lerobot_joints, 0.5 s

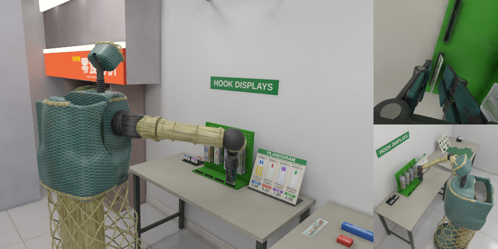R joints 80 78 79 101 83 71 -48, 636 -568 54, 0 -1 -100, 96 -30 0, 24. Torso joints 695. Base. Camera -1028 -1177 798, 85 49 -21, 50 -86 2
{"j1.pos": 80.0, "j2.pos": 77.9, "j3.pos": 79.4, "j4.pos": 101.4, "j5.pos": 83.1, "j6.pos": 70.6, "j7.pos": -47.7, "grip.pos": 21, "t1.pos": 694.5, "forward.pos": 0.0, "left.pos": 0.0, "turn_left.pos": 0.0}

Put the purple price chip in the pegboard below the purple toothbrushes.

{"j1.pos": 81.0, "j2.pos": 78.3, "j3.pos": 79.6, "j4.pos": 102.1, "j5.pos": 83.4, "j6.pos": 71.8, "j7.pos": -47.6, "grip.pos": 21, "t1.pos": 694.6, "forward.pos": 0.0, "left.pos": 0.0, "turn_left.pos": 0.0}
